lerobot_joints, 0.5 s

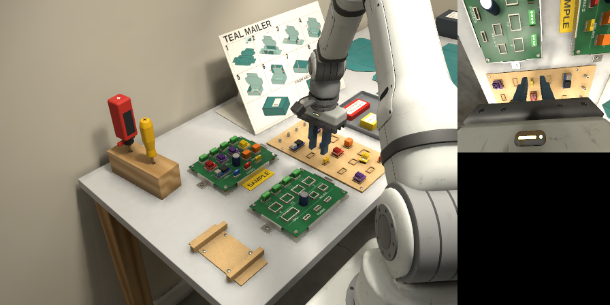R joints 42 46 102 0 32 48, 463 -360 68, 0 0 -100, 100 0 0, 25. Torso joints 571. Base. Camera -37 409 715, 59 -55 -59, -70 -71 -4
{"j1.pos": 41.9, "j2.pos": 46.0, "j3.pos": 102.4, "j4.pos": 0.5, "j5.pos": 31.7, "j6.pos": 47.5, "grip.pos": 22, "t1.pos": 571.0, "forward.pos": 0.0, "left.pos": 0.0, "turn_left.pos": 0.0}

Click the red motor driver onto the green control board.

{"j1.pos": 47.9, "j2.pos": 52.8, "j3.pos": 91.1, "j4.pos": 0.2, "j5.pos": 36.0, "j6.pos": 41.8, "grip.pos": 22, "t1.pos": 571.0, "forward.pos": 0.0, "left.pos": 0.0, "turn_left.pos": 0.0}
